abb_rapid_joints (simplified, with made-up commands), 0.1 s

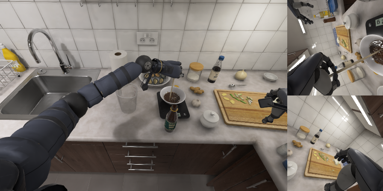R joints 42 60 -37 126 27 -79 59, 558 -296 263, 36 -6 -93, 91 -16 37, 80, tips 15 -1 124, 21 94 125, 4 95 125, -13 95 122, -27 96 107. L joints 60 26 -55 75 77 -36 -92, 737 52 223, 87 -14 -48, 16 99 0, 0, tips 17 -37 106, 19 -54 107, 6 -44 64, -10 -42 58, -22 -42 52. Torso joints 831. Base. Head 18 45. Camera 126 28 635, 67 22 -71, 32 -95 0
T_ROB_R: MoveAbsJ [42.2,60.3,-36.7,126.3,26.5,-79.3,58.6], v10, fine, tool0;
T_ROB_R: g_MoveTo 80.1;
T_ROB_R: Set_thumb [15.5,-0.5,124.0];
T_ROB_R: Set_index [21.1,94.4,125.0];
T_ROB_R: Set_middle [4.1,94.7,125.2];
T_ROB_R: Set_ring [-12.8,94.6,121.9];
T_ROB_R: Set_little [-27.4,96.0,106.6];
T_ROB_L: MoveAbsJ [60.0,25.5,-54.5,74.9,77.2,-36.2,-92.2], v10, fine, tool0;
T_ROB_L: g_MoveTo 0.0;
T_ROB_L: Set_thumb [17.5,-36.9,106.2];
T_ROB_L: Set_index [18.9,-54.2,107.3];
T_ROB_L: Set_middle [6.3,-44.2,64.2];
T_ROB_L: Set_ring [-9.7,-41.8,57.6];
T_ROB_L: Set_little [-21.9,-41.5,52.0];
Set_torso [830.8];
Set_base [0.0,0.0,0.0];
Set_head [18.4,45.0];

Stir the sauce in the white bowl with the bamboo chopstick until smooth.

T_ROB_R: MoveAbsJ [42.0,60.5,-36.6,126.1,26.6,-78.9,58.6], v10, fine, tool0;
T_ROB_R: g_MoveTo 80.0;
T_ROB_R: Set_thumb [15.4,-0.3,124.0];
T_ROB_R: Set_index [21.1,94.1,125.3];
T_ROB_R: Set_ring [-12.5,95.3,122.0];
T_ROB_R: Set_little [-27.5,95.9,106.7];
T_ROB_L: MoveAbsJ [62.8,20.8,-51.7,61.4,86.4,-38.6,-106.4], v600, fine, tool0;
T_ROB_L: g_MoveTo 0.4;
T_ROB_L: Set_thumb [18.0,-40.3,104.9];
T_ROB_L: Set_index [19.9,-51.0,106.3];
T_ROB_L: Set_middle [6.3,-43.7,64.5];
T_ROB_L: Set_ring [-9.9,-41.3,58.2];
T_ROB_L: Set_little [-21.4,-41.1,52.3];
